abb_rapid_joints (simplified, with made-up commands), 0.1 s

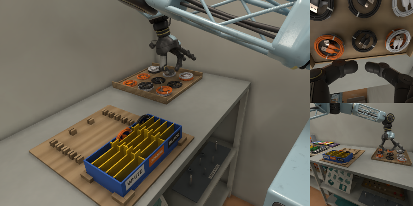R joints -17 71 -68 80 51 72 38, 756 -294 953, -20 -16 -97, 3 -99 16, 13, tips 0 -19 158, 30 124 157, 0 17 160, -30 125 157. Torso joints 550. Base. Camera 136 476 1339, 62 -62 -49, -73 -68 -5
MoveAbsJ [-16.7,70.8,-68.1,80.2,50.9,72.1,37.7], v10, fine, tool0;
g_MoveTo 12.9;
Set_thumb [0.0,-19.0,157.9];
Set_index [30.3,124.2,157.3];
Set_middle [0.0,17.2,159.8];
Set_ring [-30.3,124.9,156.7];
Set_torso [549.8];
Set_base [0.0,0.0,0.0];

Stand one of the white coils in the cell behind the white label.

MoveAbsJ [-10.2,74.1,-68.0,70.7,51.1,78.5,47.7], v400, fine, tool0;
g_MoveTo 13.1;
Set_thumb [0.0,-19.2,157.2];
Set_index [30.3,123.4,157.9];
Set_middle [0.0,17.3,159.8];
Set_ring [-30.3,125.3,157.0];
